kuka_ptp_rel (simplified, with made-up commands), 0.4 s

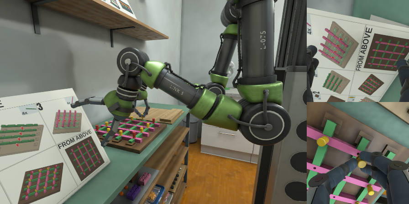R joints -11 5 107 12 -79 159, 520 -118 77, -7 -5 -100, -84 -54 9, 2, tips 0 -8 145, 12 11 146, -12 11 146. L joints 12 -15 135 0 -104 0, 471 302 167, 81 17 -56, -55 -12 -83, 126, tips 0 75 145, 12 -74 147, -12 -74 147. Torso joints 663. Base. Camera 100 659 336, 40 -89 -21, -91 -41 0

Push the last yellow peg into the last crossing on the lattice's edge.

R: PTP_REL {A1 -1.44, A2 1.59, A3 -2.41, A4 -2.72, A5 -1.50, A6 0.87}
R: GRIP(0.0)
